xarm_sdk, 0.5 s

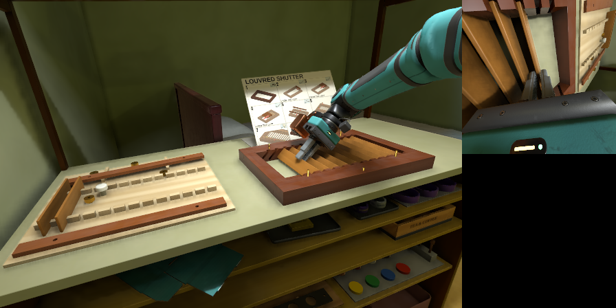R 654 88 40, -18 68 -71, -18 69 71, 10. Base. Camera -43 322 346, 93 -2 -37, -4 -100 -7
arm.set_servo_cartesian([653.6, 87.7, 39.6, 135.1, -0.1, -165.1])
arm.set_gripper_position(76)
base.move(0.0, 0.0, 0.0)

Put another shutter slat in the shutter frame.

arm.set_servo_cartesian([654.1, 88.4, 92.7, 135.6, -0.1, -165.1])
arm.set_gripper_position(77)
